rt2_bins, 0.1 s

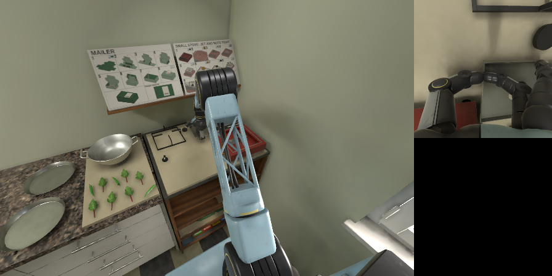R 843 -183 22, 15 -1 -99, 99 -7 15, 0, tips 0 -11 157, 30 112 167, 0 10 159, -30 97 175. Camera 17 165 724, 70 -35 -63, -45 -89 0

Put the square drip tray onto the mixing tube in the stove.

0 129 132 128 129 127 125 255 128 128 128 128 128 128 128 128 128 128 128 128
